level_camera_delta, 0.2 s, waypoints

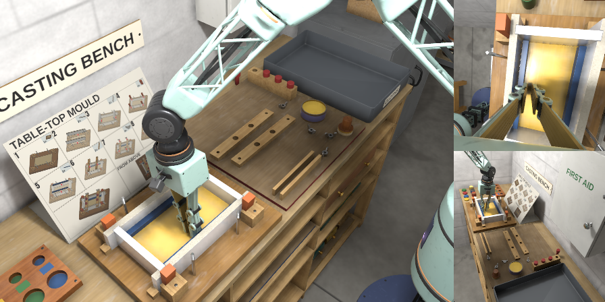R -94 925 678, 10 99 -9, -74 14 66, 12. Camera 996, 0 70 72, 100 0 0

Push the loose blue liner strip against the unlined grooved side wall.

R505501496500500499500
